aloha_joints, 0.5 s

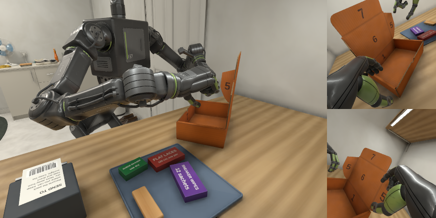R joints 19 51 -5 98 116 -55 -44, 502 -247 192, 27 65 -71, 55 50 67, 37, tips 15 11 124, 15 83 125, 6 44 74, -10 41 66, -21 39 59. L joints 36 38 -41 127 50 -71 34, 411 47 116, -4 -32 -95, -83 54 -15, 70, tips 15 -4 125, 21 -89 125, 4 -89 125, -12 -90 121, -27 -91 109. Torso joints 373. Base. Camera 610 -737 349, -42 83 -38, 90 44 -3
[0.628, 0.657, -0.716, 2.211, 0.876, -1.246, 0.588, 0.73, 0.015, -0.004, 0.125, 0.021, -0.089, 0.125, 0.004, -0.089, 0.125, -0.012, -0.090, 0.121, -0.027, -0.091, 0.109, 0.335, 0.888, -0.084, 1.704, 2.022, -0.953, -0.775, 0.39, 0.015, 0.011, 0.124, 0.015, 0.083, 0.125, 0.006, 0.044, 0.074, -0.010, 0.041, 0.066, -0.021, 0.039, 0.059, 0.373, 0.000, 0.000, 0.000]

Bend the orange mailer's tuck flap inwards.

[0.854, 0.391, -0.979, 2.020, 0.706, -1.420, 0.443, 0.73, 0.015, -0.004, 0.125, 0.021, -0.089, 0.125, 0.004, -0.089, 0.125, -0.012, -0.090, 0.121, -0.027, -0.092, 0.108, 0.467, 0.672, -0.055, 1.503, 2.136, -0.927, -0.814, 0.38, 0.015, 0.012, 0.125, 0.015, 0.083, 0.125, 0.006, 0.044, 0.074, -0.010, 0.041, 0.066, -0.021, 0.040, 0.059, 0.373, 0.000, 0.000, 0.000]
